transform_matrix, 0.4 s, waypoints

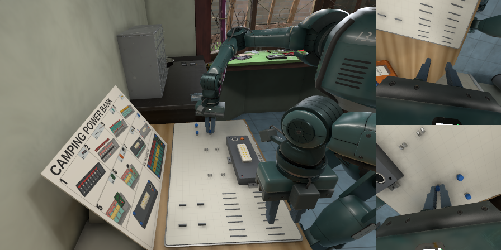R 440 -184 32, 0 0 -100, 95 -30 0, 10. L 360 298 137, 0 -1 -100, -100 1 0, 37. Base. Camera 530 539 499, 0 -86 -52, -100 3 -5
right matrix: 0.300 0.954 0.000 0.440 0.954 -0.300 -0.002 -0.184 -0.002 0.001 -1.000 0.032; gripper: 0.010
left matrix: -0.010 -1.000 0.000 0.360 -1.000 0.010 -0.006 0.298 0.006 0.000 -1.000 0.137; gripper: 0.037
base: 0.000 0.000 0.000

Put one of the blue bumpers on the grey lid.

right matrix: 0.300 0.954 0.000 0.437 0.954 -0.300 -0.001 -0.180 -0.001 0.001 -1.000 0.056; gripper: 0.000
